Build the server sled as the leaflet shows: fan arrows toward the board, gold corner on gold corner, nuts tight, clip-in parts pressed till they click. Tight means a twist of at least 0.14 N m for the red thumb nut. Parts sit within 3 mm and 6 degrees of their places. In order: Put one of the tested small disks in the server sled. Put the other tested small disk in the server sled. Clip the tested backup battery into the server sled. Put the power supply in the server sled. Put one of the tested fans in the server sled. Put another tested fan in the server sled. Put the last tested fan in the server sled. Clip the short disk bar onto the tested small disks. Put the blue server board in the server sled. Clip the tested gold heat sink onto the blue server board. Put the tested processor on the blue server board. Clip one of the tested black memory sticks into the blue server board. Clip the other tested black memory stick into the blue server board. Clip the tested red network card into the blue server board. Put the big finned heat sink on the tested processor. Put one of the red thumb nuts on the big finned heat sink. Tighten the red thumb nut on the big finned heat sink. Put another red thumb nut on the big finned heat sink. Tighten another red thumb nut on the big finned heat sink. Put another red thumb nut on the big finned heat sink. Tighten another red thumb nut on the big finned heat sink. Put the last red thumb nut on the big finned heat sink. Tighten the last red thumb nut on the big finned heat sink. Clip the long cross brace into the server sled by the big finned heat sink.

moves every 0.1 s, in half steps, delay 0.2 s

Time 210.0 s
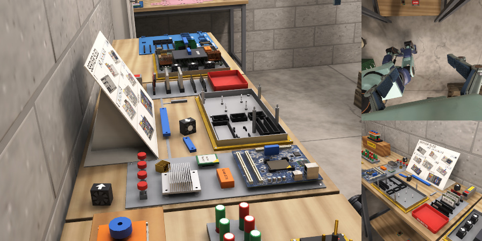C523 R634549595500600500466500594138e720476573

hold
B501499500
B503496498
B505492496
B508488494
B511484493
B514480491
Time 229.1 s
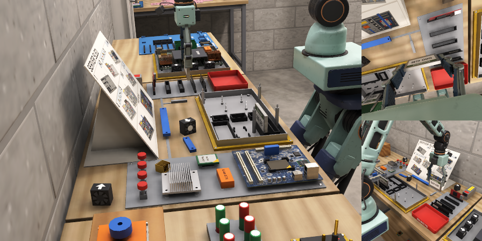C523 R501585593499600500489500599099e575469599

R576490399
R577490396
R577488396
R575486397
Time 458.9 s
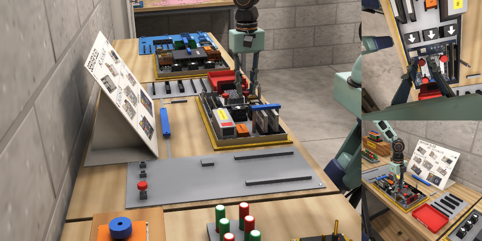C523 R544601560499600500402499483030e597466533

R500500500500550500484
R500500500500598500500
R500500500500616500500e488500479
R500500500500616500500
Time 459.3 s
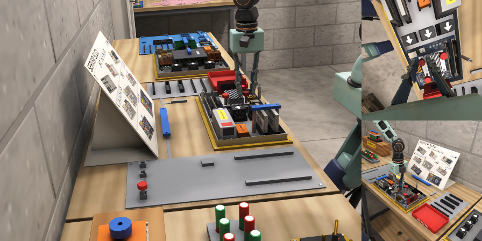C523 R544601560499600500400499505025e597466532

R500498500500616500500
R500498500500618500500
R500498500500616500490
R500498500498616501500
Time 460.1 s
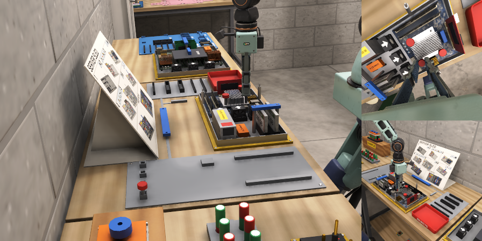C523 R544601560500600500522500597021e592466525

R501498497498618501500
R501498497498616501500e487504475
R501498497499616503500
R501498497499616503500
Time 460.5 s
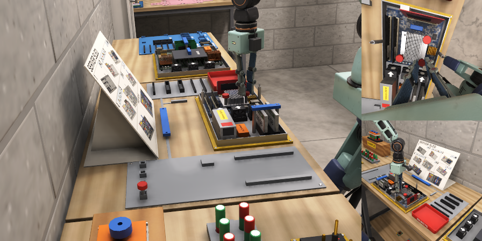C523 R544601560500600500590500544021e590467521

R499498498499614503500
R499498498499616503500
R499498498501618502500
R499498498501616502500
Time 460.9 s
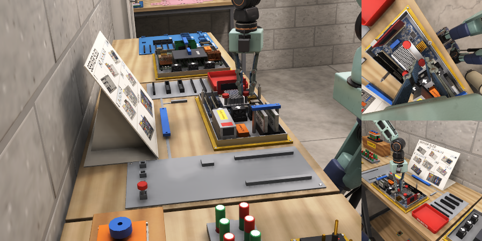C523 R544601560500600500596500471021e586468515

R499498498501614502500
R499498498501616502500
R499498498501618502500
R499498498501618502500
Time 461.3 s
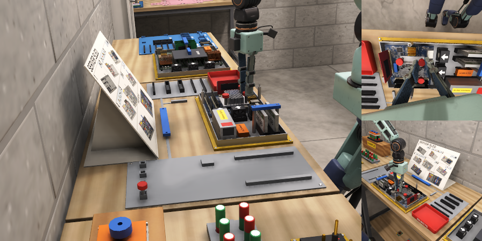C523 R544601560500600500539500408021e582471509

R497498499500616500500e466530449
R497498499500608500500
R498498501500568500500
R498498501500524500500
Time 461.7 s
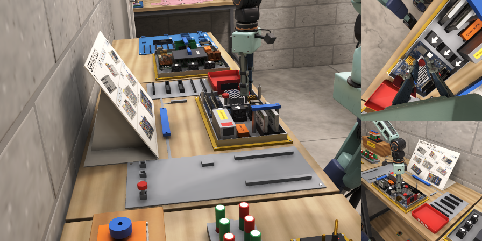C523 R544601560499600500445500417021e576476500

hold
hold
R498498501500450500510
R500498500500400500508
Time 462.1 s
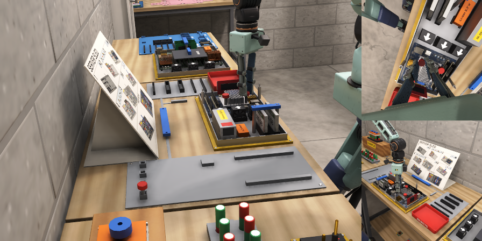C523 R544601560499600500429500430021e574479496

R500498500500382500500
R500500500502382499500
R500500500502384499500
R500500500500384500500
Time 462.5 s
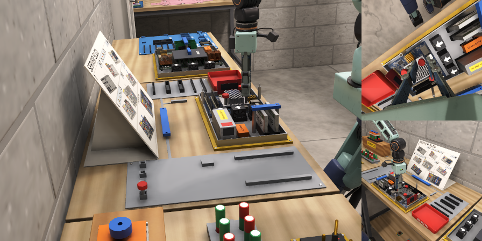C523 R544601560499600500489500401029e578474502

R500500500500384500500
R500500500500382500500
R500500500500382500500
R500500500500384500500
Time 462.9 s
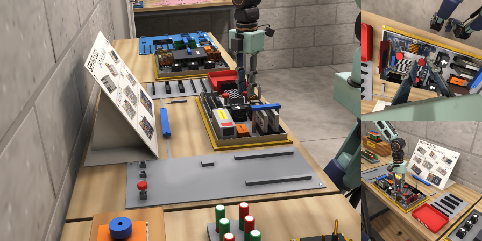C523 R544601560499600501569501428029e584470511

R500500500500384500500
R500498500500386500500
R500498500502384499500
R500500500502382499500
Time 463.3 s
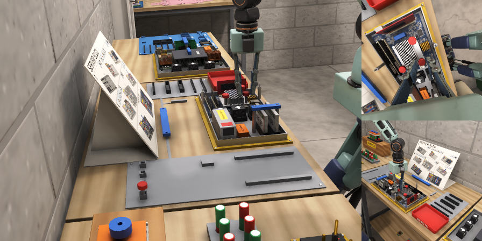C523 R544601560499600500600501508029e588467517

R502502499499384498500
R500500500499384498500
R500498500500384500500
R500500500500384500500
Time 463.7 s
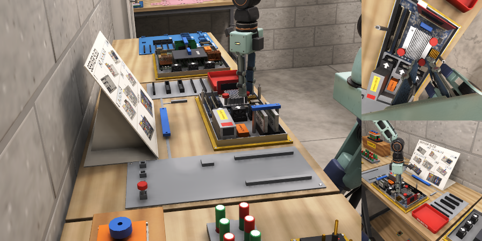C523 R544601560500600500558500582029e591466522

R500500500500384500500
R498500501500384500500
R500500500500386500500
R500500500500386500500
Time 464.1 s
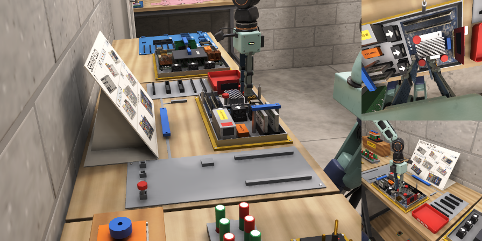C523 R544601560499600500474500597029e593466526

R500500500500384500500
R500500500502382499500
R500500500502384499500
R500500500500392500500
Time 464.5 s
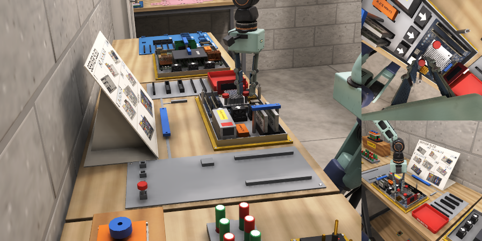C523 R544601560500600500409500543029e595466530

R500500500498432501500
R500500500500476500500
hold
hold
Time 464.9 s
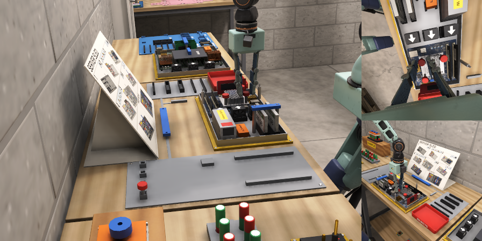C523 R544601560500600500402500481029e597466533

R500500500500550500484
R500500500498598501500
R500500500498616501500
R500500500500616500500
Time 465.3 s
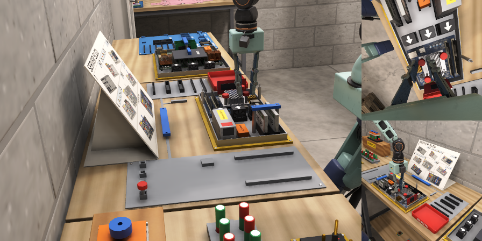C523 R544601560500600500400500506025e596466532

R500500500500616500500
R500500500500618500500
R500500500500616500490e489500476
R502500499500616500500
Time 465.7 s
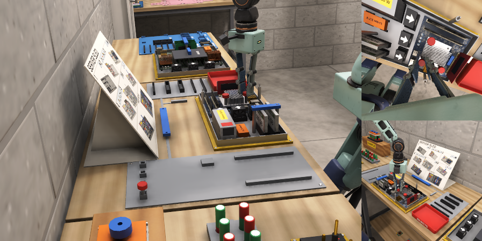C523 R544601560499600500440500580020e595466529

R502500499500618500500
R502498499500618500500
R502498499500616500500
R502498499500616500500
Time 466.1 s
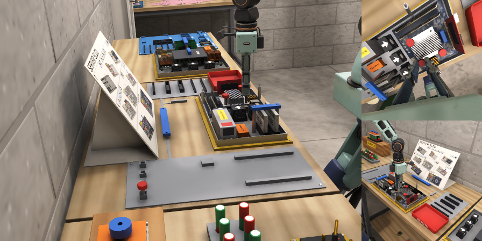C523 R544601560499600500523500597020e592466525

R501498497500616500500
R501498497498616501500
R501498497498614501500
R501498497498616501500
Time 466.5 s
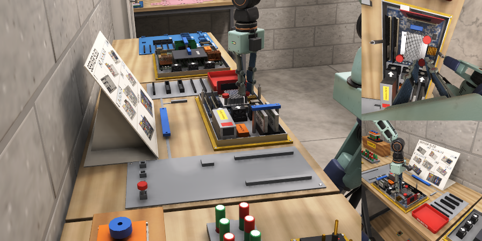C523 R544601560500600501584500554020e590467521

R501498497500616500500
R499498498501616502500e481508467
R499498498501618502500
R499498498501616502500
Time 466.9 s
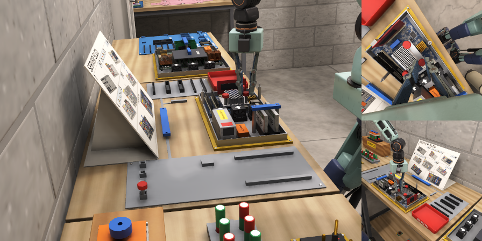C523 R544601560500600500592500460020e587468516

R499498498501616502500
R499498498500616500500
R499498498500616500500
R497498499500618500500
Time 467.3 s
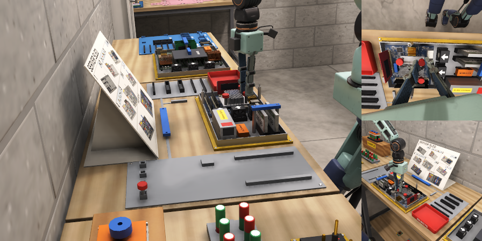C523 R544601560500600500529500404020e582471509

R497498499500616500500
R497498499500606500500
R498498501501568502500
R498498501501524502500
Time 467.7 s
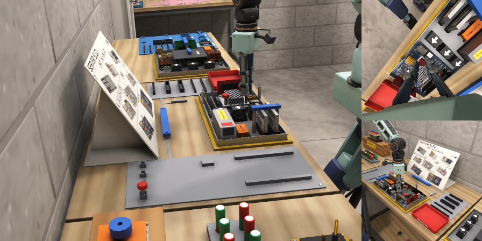C523 R544601560500600500445500416020e576476500

R498498501500504500500
hold
hold
R498498501500450500510
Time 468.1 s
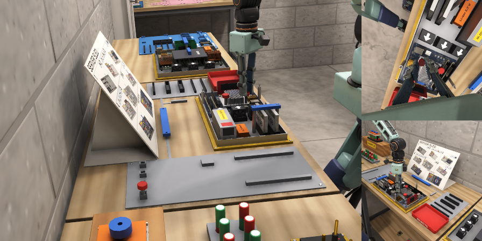C523 R544601560500600500429500430020e574478496

R498498501500400500509
R500500500500382500500
R502500499500382500500
R500500500500384500500
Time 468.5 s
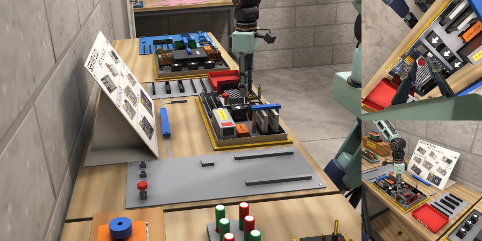C523 R544601560499600500468500405029e577475500

R501500502500384500500
R500500500500384500500
R500500500500382500500
R500500500500384500500
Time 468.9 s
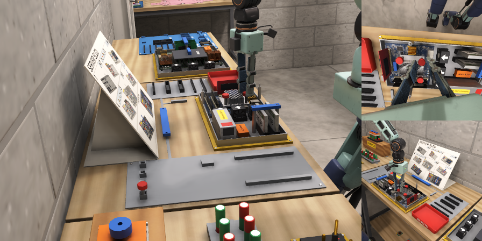C523 R544601560499600500542500409029e583470509

R500498500500384500500
R500498500500384500500
R500500500500384500500
R500500500500384500500
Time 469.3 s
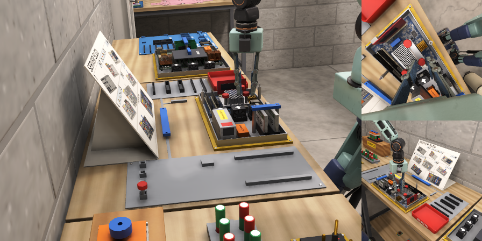C523 R544601560499600500599501486029e587468516

R500500500502382499500
R502500499502384499500
R500500500500384500500
R500500500500384500500
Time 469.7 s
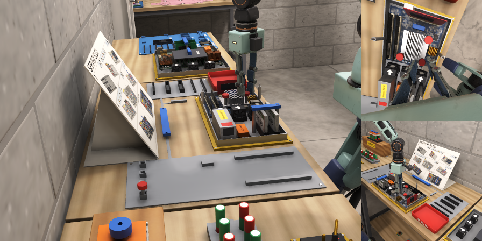C523 R544601560499600501574500567029e590467521

R500500500500386500500
R500500500499384498500
R500500500499384498500
R500500500500382500500
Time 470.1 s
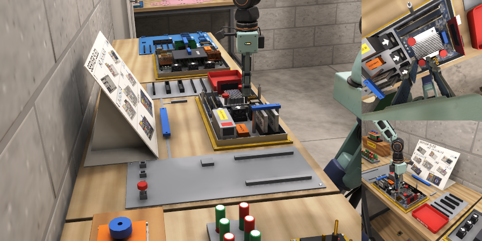C523 R544601560499600500507500600029e593466526

R500500500501384502500
R500500500500384500500
R500500500502384499500
R500500500502384499500
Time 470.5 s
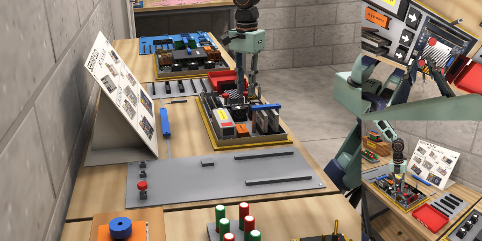C523 R544601560499600500421499561029e595466529

R500500500500392500500
R500500500500432500500
R500500500500476500500
hold
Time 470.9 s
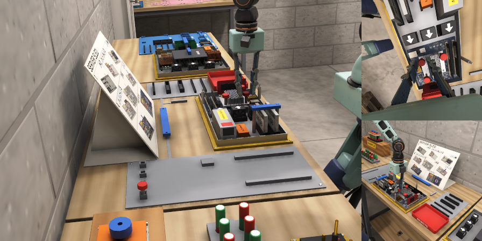C523 R544601560500600500400500491029e597466532

hold
R500500500500550500484
R500500500500598500500
R500500500500616500500
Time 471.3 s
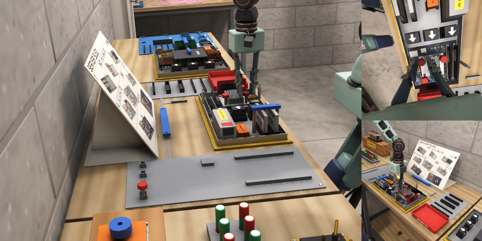C523 R544601560500600500402500480030e597466533

R500500500498616501500
R500500500500616500500e490502478
R500500500500616500500
R500500500500616500490
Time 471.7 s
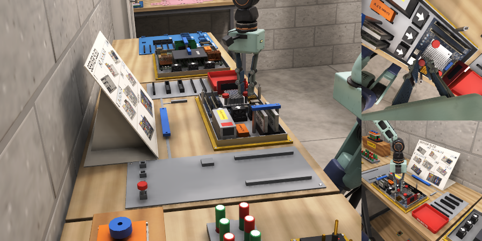C523 R544601560499600500424500565020e595466530

R502500499500616500500
R502500499500616500500
R502500499500618500500
R502500499501618502500
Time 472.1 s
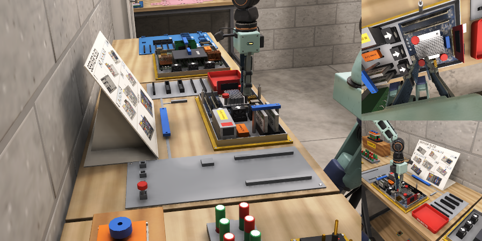C523 R544601560500600500490500599020e593466526

R502498499501614502500
R501498497498616501500
R501498497498618501500
R501498497498618501500e484504474
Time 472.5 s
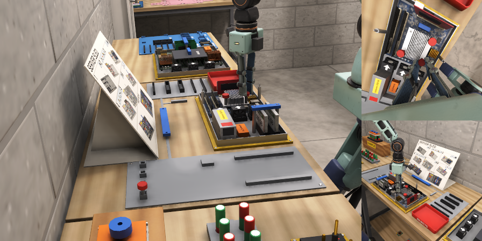C523 R544601560500600501577500563020e591467522

R501498497499616503500
R501498497499614503500
R499498498501616502500
R499498498501616502500
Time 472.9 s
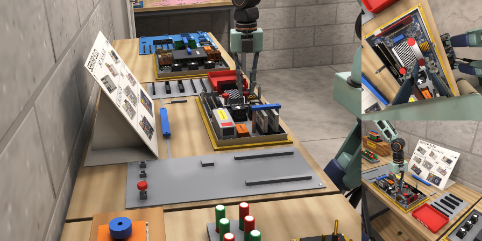C523 R544601560500600500598500481020e588468517

R499498498501616502500
R499498498501618502500
R499498498501614502500
R500500500500454500500
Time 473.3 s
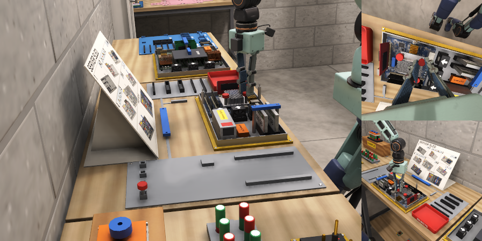C523 R544601560500600500549500413020e584470511

hold
hold
hold
hold
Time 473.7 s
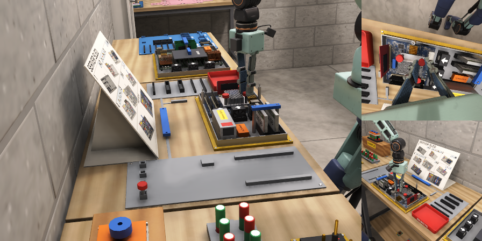C523 R544601560500600501556501417020e584470510

R500500500500516500500
R500500500500532500500
R500500500500526500500
hold
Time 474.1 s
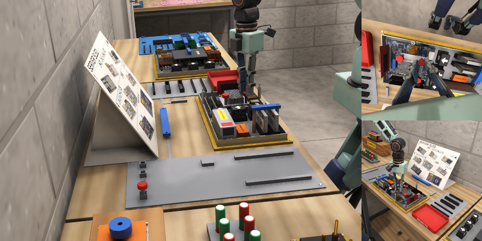C523 R544601560500600501550501413020e584470510

hold
R500500500500502500514
hold
hold
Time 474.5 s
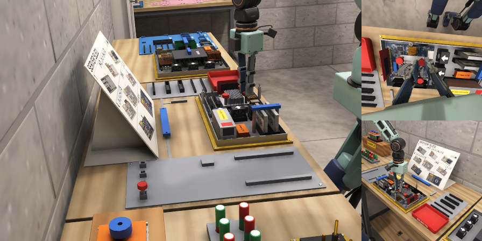C523 R544601560500600501544501410020e583470510

hold
hold
hold
R499478498500498500500
R497458493500494500500
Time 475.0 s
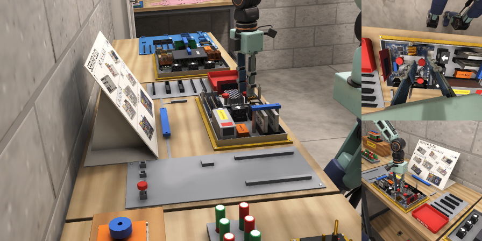C523 R544601560500600501543501410034e583470510

R482446469500482500500
R464446444500468500503
R451460419499458498500
R443476407499452498500
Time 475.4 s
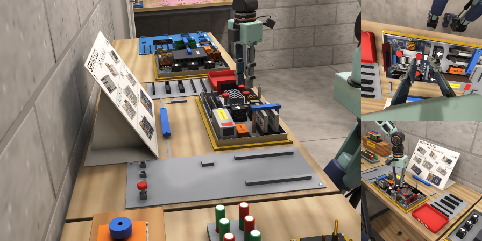C523 R541592555499600501552501414035e590467508

R438488400500446500500
R437496399498442501500
R437502399498440501500
R436508399498438501500
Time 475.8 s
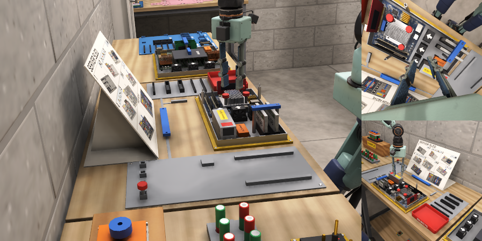C523 R529587535500600501580501440037e594466504

R437508397498436501500
R438508400498436501500
R437506399498434501500
R437506399498434501500
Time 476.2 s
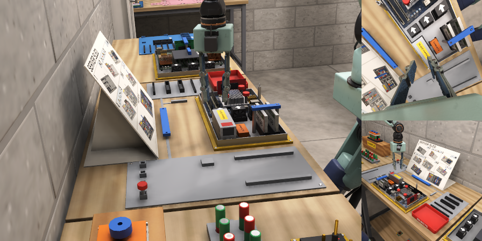C523 R516588512500600500599500483037e588470497

R435502398498432501500
R436500399498434501500
R437500399498434501500
R437502399498436501500
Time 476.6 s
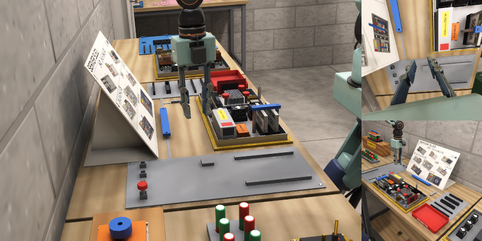C523 R502589490501600500594499533037e580476491

R437504399499438503500
R437508399499442503500
R438512400498444501500
R437520403498448501500
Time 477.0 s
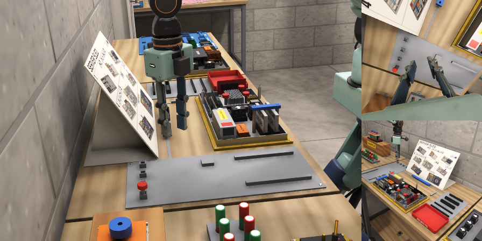C523 R490589470500600500572500570037e570486484

R440532409498452501500
R449542420499460503500
R468546447497472503500
R483542471496482502500
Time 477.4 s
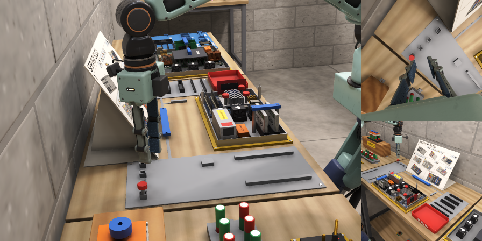C523 R476595447501600500536499593037e557504478

R491524489498490501500
R495510498
hold
hold
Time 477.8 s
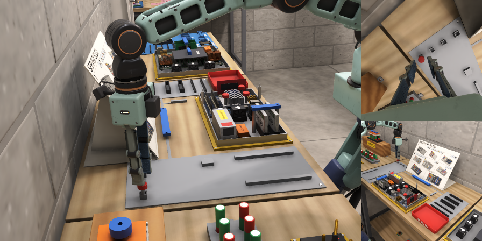C523 R473602441501600500523500597037e552517475

R498506501499502503500
R498514501
R498518501
R498520501
